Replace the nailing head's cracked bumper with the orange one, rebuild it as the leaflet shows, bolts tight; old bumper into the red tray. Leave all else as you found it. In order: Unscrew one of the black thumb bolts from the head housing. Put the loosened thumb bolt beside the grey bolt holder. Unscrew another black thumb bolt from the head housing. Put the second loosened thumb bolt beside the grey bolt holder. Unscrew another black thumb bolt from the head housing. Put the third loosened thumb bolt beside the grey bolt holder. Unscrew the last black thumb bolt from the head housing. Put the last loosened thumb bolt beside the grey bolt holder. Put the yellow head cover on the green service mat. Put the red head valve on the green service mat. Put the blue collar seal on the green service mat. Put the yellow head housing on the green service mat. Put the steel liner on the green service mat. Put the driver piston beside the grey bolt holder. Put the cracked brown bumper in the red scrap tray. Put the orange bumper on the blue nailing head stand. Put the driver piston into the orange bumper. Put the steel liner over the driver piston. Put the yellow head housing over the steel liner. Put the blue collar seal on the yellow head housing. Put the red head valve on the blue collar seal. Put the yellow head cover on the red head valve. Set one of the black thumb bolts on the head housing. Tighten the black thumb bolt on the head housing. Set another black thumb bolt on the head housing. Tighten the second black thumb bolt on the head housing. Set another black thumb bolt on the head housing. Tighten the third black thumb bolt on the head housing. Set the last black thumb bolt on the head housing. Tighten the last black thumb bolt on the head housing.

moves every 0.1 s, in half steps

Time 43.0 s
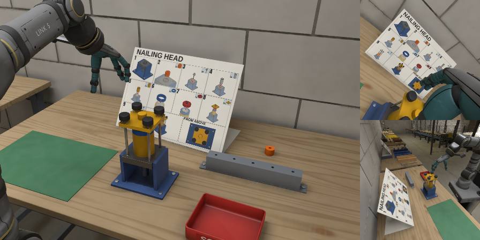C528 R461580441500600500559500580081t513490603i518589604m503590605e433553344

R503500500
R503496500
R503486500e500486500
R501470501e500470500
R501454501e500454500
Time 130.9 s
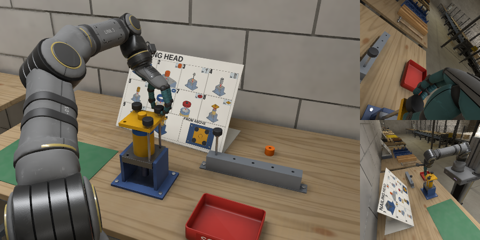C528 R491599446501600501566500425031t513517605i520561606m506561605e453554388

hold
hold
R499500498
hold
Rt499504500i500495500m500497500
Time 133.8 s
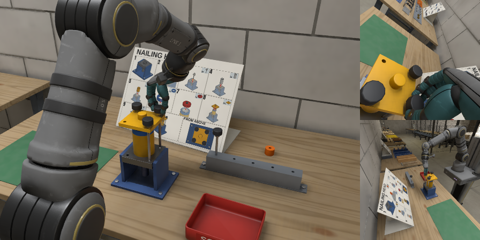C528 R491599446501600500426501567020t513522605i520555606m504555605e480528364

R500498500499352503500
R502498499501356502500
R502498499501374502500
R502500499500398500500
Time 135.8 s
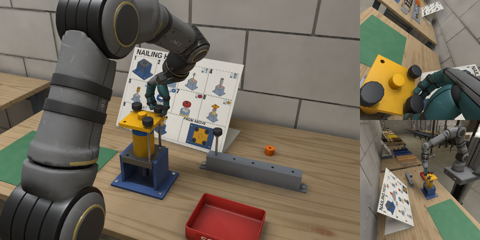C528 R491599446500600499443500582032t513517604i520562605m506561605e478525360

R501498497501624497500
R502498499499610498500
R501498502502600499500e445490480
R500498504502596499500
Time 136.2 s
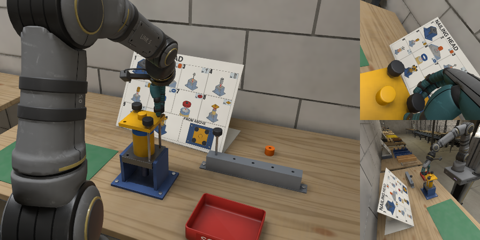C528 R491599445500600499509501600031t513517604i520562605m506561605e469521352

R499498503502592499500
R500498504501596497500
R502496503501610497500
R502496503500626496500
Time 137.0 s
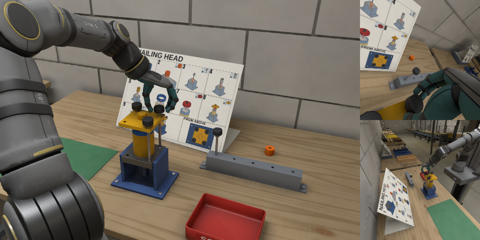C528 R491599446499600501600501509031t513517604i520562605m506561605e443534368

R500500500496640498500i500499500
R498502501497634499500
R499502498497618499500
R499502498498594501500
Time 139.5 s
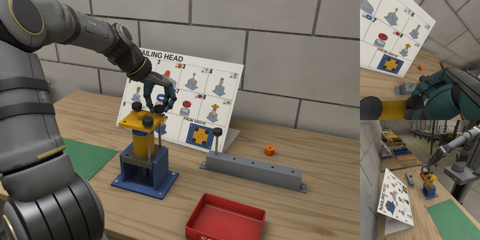C528 R491599446500600499586501551020t513522604i521555605m504555605e447528362

R501502497501370502500
R501500497501382502500
R502498499501392502500
R502498499502400499500
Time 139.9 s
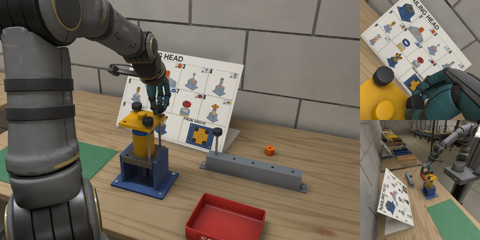C528 R491599446500600499533501594020t514523604i520555605m504555605e463521352

R502500499502400499500
R502498499503394501500
R502498499501386502500t500517494m501490496
R501498502502374503500
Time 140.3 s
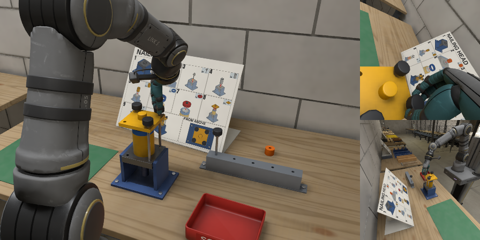C528 R491599446501600499471501596020t513523604i520555605m505556605e472522354

R501498502502364503500
R501498502500356504500
R502498499499354503500
R502498499499352503500e549598601
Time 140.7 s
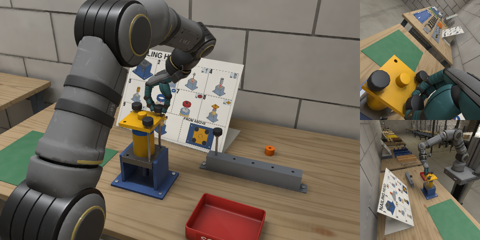C528 R491599446501600500409501541020t513522604i520554605m506555605e482531368

R502498499499354503500
R502496499499370503500
R502496499498394501500
R503496498500432500500
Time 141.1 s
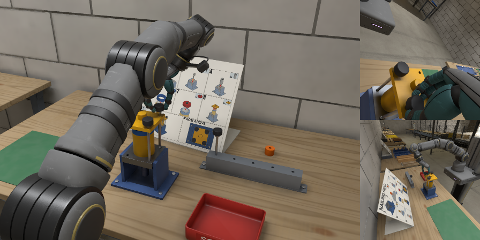C528 R491598446500600500405500468020t513522604i520554605m506555605e487550383

hold
R501500497t500517495i499493498m499492497
Rt500513497i499495499m499494498
hold
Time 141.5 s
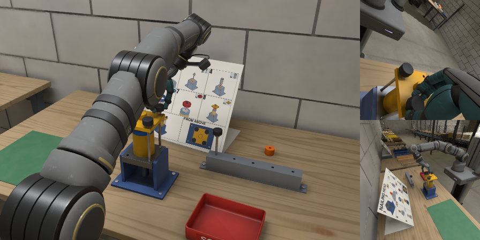C528 R491598446500600500408500460021t512522604i520555605m505555605e487555386

R502496499
R502480499500516500500
R502456499500536500500
R500422500500564500500
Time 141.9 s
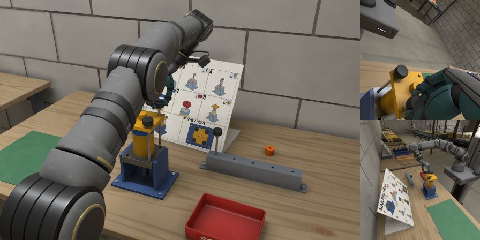C528 R491594446500600500404500472021t512522604i520555605m505555605e488552384

R500394500500586500500
R502376499500604500500
R503374498500610500500t501514496i499494498m500492497
R517394501500604500500t501516496i499493498m500491497
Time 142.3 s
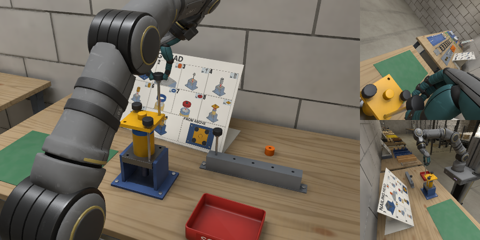C528 R491574446501600500405501531021t512522604i520555605m505555605e485536372

R536426505500592500500t501518495i499492498
R574474513498580497500t501519494m500490496
R604514520497572495500t501516495i499493498m500491496
R630542523494570494500t501514496i499494498m500492497
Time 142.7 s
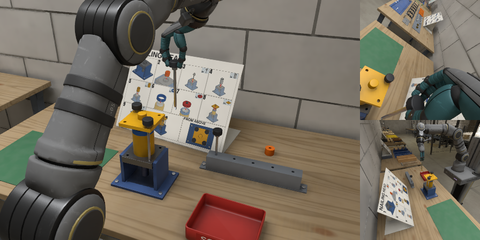C528 R504569448502600498431503572020t512522604i520555605m505555605e484530366

R641554525494570494500t501516496i499493498m500491497
R647558524492572495500t502518495i499492498m500490496
R646562526492570495500
R635578524492564495500t502519494
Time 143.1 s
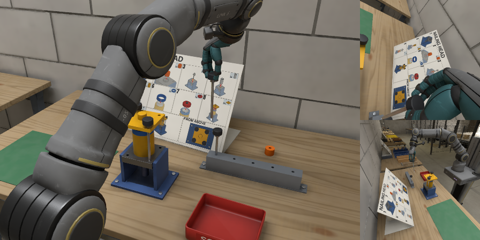C528 R529579453502600492467508594020t512522604i520555605m505555605e491537370

R618598523492556495500
R588620516495542496500e525554532
R559632511496528498500e513544525
R531620504499514498500e504528518
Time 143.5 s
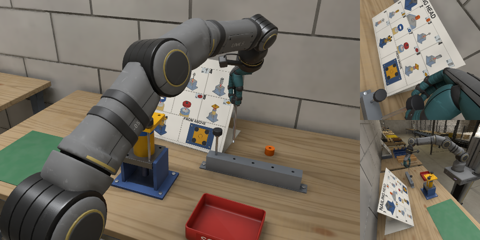C528 R543596455501599488490512599020t512522604i521555605m505555605e496547376

R515594502499506498500
R506554501
R500524500
Rt501513496i499494498m500492497
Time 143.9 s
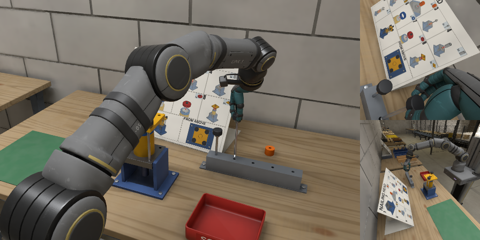C528 R545609455501599488493512599020t512522604i521555605m505555605e497550378

hold
hold
hold
R502502499
R502504499
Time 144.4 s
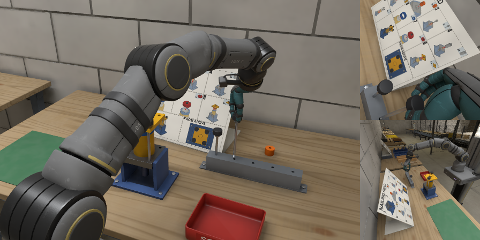C528 R544609455501599488493512599020t512522604i521555605m505555605e497549378

R502506499
R500506500
R500506500
R500508500
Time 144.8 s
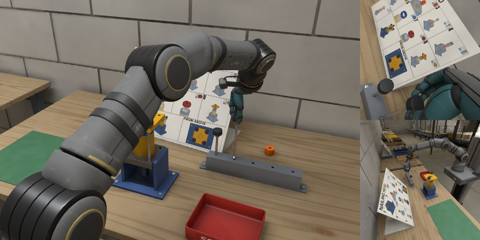C528 R545610455501599488493512599020t512522604i521555605m505555605e497550378

R500510496
R502510492
R502508492
R501510494
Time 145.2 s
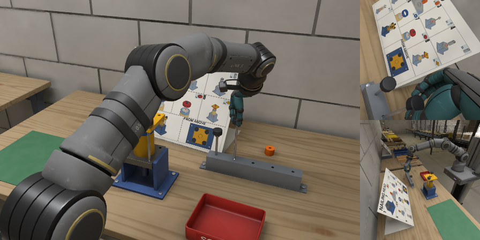C528 R545612454501599488493512599020t512522604i521554605m505555605e497549378

R500510496503500501500
R500508493510500501500
R501504487514500500500
R501502483517500501500
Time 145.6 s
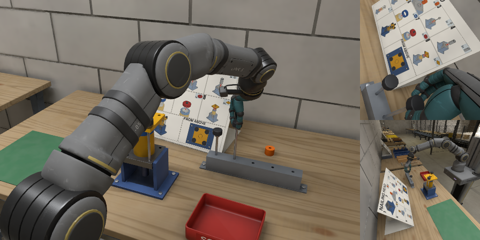C528 R545614454501600492493508599020t512522604i521554605m505555605e497547376

R501502483515500502500t502514497
R501500487512500500500
hold
hold
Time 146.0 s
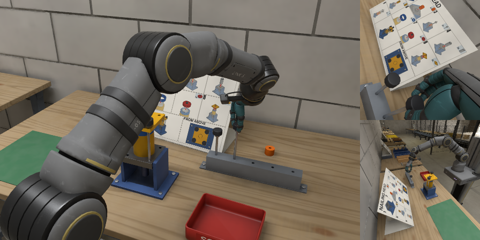C528 R545614451501600500493500600020t513522605i521555605m505555605e497543373

hold
R500514500
R500530500
R500540500
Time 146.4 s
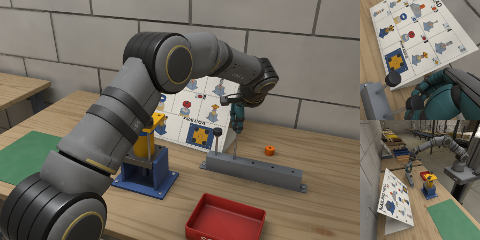C528 R545616451501600500493500600020t513522605i521555605m505555605e498544373

R500538500
R500526500
hold
hold
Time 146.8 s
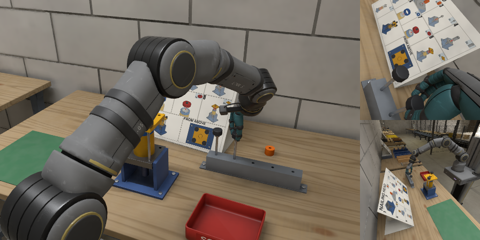C528 R545621451501600500493500600020t513522605i521555605m505555605e499546374

hold
Rt501510497i499496499m500494498
R500500500501498502500t500504499i500499499m500498499
Rt500499500i500501500m500501500
R502496499t500499500i500501500
R500488500t500498500i500502500m500502500
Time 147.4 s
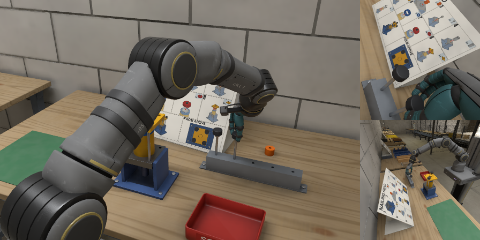C528 R545621451500600500492500600024t513520605i521556605m505557606e499546373

R500478500t500498500i500502500m500502500
R500468500t500495500i500506500m500506500
R500464500i500506500m500506500
R502474499i499505500
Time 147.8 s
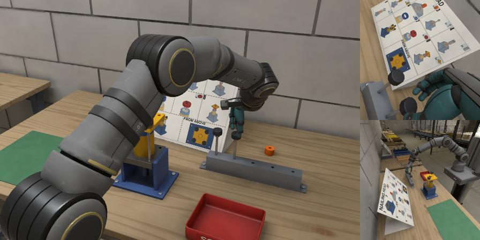C528 R545617452500600501492499600032t513516605i521561605m505562606e498544373

hold
hold
R500498500
hold
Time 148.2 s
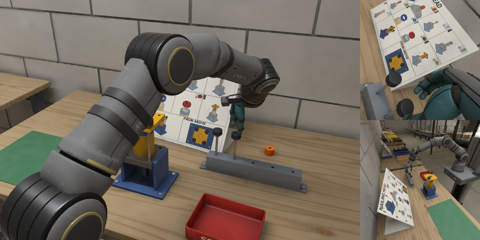C528 R545615451500600500492500600036t513515605i520563605m505564606e498544372

hold
hold
hold
R484490493500504500500t500499500i500501500m500501500
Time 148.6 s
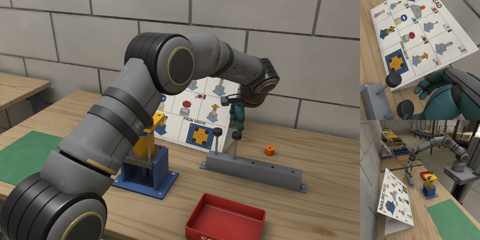C528 R545615452500600500492500600036t513515605i520563605m505564606e498544372

R466480488500510500500i500502500
R436464477500518500500
R413452470500524500500i500501500
R394440463498528501500
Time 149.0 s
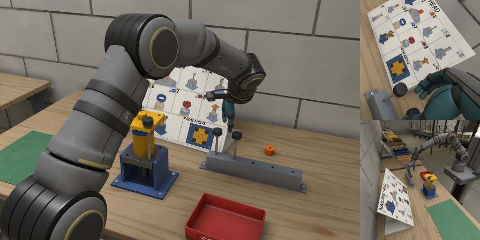C528 R536610448500600501501499600038t512514605i520565605m505565606e490534368

R385436459498532501500
R382434458498532501500
R379436458498534501500
R379442458498534501500
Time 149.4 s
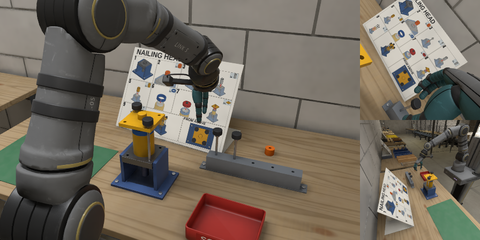C528 R516599441500600500520500598038t512514605i520565605m505565606e474522354

R376452457498534501500
R376470457498534501500
R383482460500532500500
R407494468500528500500
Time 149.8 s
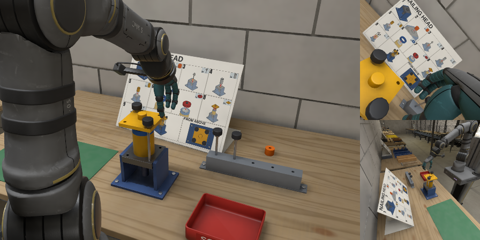C528 R494593434500600500539500592038t512514605i520565605m505565606e468517338

R435498479500520500500
R465500489500512500500
R483500496
hold
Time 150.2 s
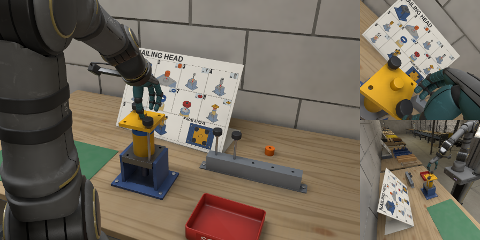C528 R485593431500600501547499588038t512514605i520565605m505565606e468517334

hold
hold
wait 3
R501502502
hold
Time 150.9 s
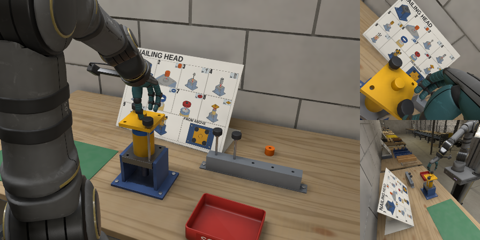C528 R485593431500600501547499588038t512514605i520565605m505565606e468517334

hold
R503500501
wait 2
R503512501t500505500i500495500m500494500
R503526501
R503538501t500505500m500494500
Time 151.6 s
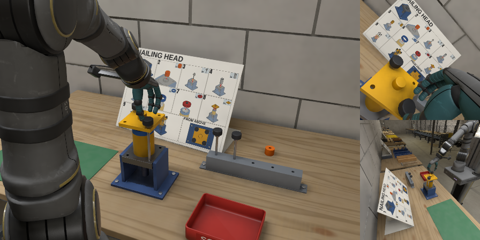C528 R485595431500600500547500588031t513517605i520562605m505561606e468517335

R503536501t500505500i500495500m500494500
R502526499t500505500m501494500
Rt500505500i500496500m501494500
Rt500500499i500495500m500499499
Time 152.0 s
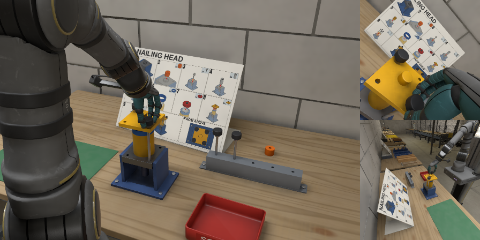C528 R485600431500600501547499588023t513521605i520557605m506556606e467517337

Rt500502499i500499500m500497499
R502502499498500501500t501515496i499494498m499492496
Rt503527490i498489496m499486494
Rt504534485i498484494m499482492
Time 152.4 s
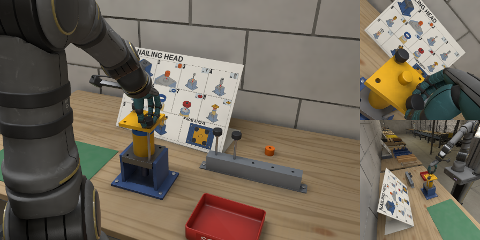C528 R485600431500600500547500588020t513523604i520556605m505555605e467517337

hold
hold
R501500502500496500500
R501500502500490500500
R501500502500484500500
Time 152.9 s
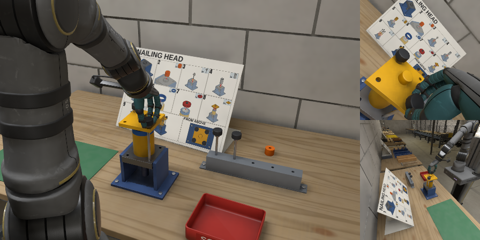C528 R486600431500600500544500590019t514523604i520556605m505554605e467517337

R501500502500478500500
R501502502500472500500
R501502502500468500500t500526490i498488496m499486494
R501502502500464500500i498487496
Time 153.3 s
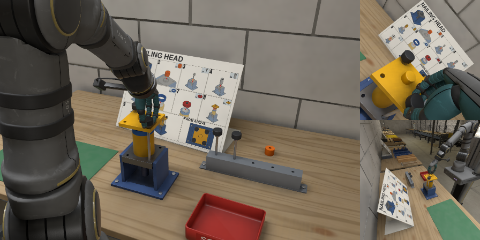C528 R486600431500600500529500596019t516523604i520556605m504554605e468517337

R501502502500462500500t498529488i498485495m500486494
R501502502500460500500t498532485i498484494m501485493
R500502500500460500500
R498502501500458500500t496532485
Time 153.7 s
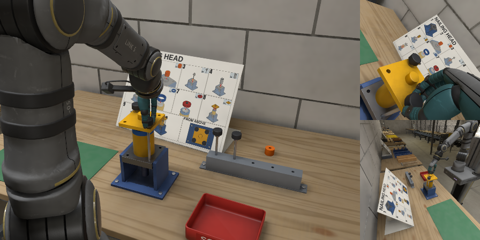C528 R486600431500600500507500600018t520523604i520556605m506552605e468517337

R497500502500458500500t494532485
R496500500498456501500
R496500500498456501500t492532485m499487494
R496500500498452501500
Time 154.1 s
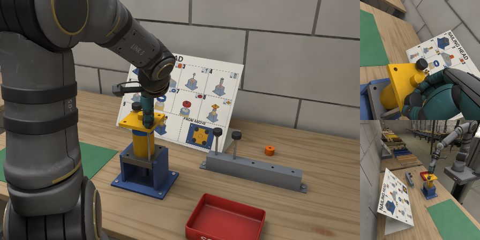C528 R486600431500600500483500598018t520523604i520556605m506552605e468517340

R496500500501454502500t491532485
R496500500501466502500
hold
Rt499531486i497485495m499483492
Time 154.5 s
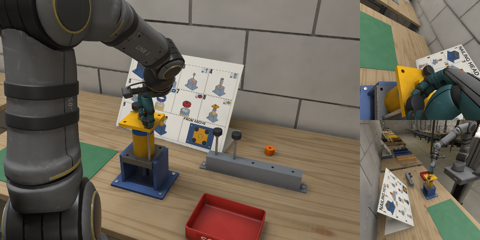C528 R485600431500600500465500594019t509523604i521554604m506556606e469518344

hold
Rt505531487i497487496
R506500501500496500500t507529488i497489496m497484493
R506500501499472498500t507526491i498492497m496486494
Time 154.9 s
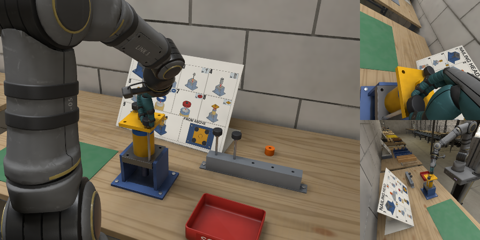C528 R485600431500600501463499593019t506523604i521553605m508556606e469518344

R504500502499444498500t507523492i498493497m497487495
R504500502499412498500t507521494i498493498m498488496
R504500502500392500500t505520494i498493498e508534592
R503502501498380501500t503519494i498493498m499489496
